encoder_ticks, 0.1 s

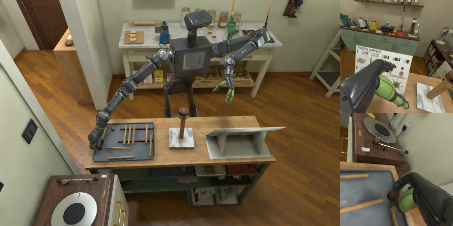R joints 41 59 -20 35 42 -50 22, 458 -755 859, -2 -1 -100, 58 -81 -1, 30, tips 15 23 124, 24 68 125, 6 68 126, -10 40 65, -21 39 59. L joints -44 140 53 130 55 -46 142, 465 53 1141, 21 -62 -76, -95 -31 -1, 96, tips 15 12 123, 21 -106 124, 4 -106 125, -13 -107 122, -28 -104 102. Torso joints 455. Base. Camera 1326 -527 1999, -67 19 -72, 26 97 2
2514,2716,1822,2441,2528,1480,2303,30,15,23,124,24,68,125,6,68,126,-10,40,65,-21,39,59,1549,3645,2648,3527,2672,1530,3665,96,15,12,123,21,-106,124,4,-106,125,-13,-107,122,-28,-104,102,455,0,0,2048

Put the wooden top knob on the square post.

2516,2718,1822,2442,2528,1478,2301,15,16,40,120,23,61,124,6,62,123,-10,40,62,-20,39,57,1549,3645,2648,3528,2672,1530,3665,96,15,12,123,21,-106,124,4,-106,125,-13,-107,122,-28,-104,102,455,0,0,2048
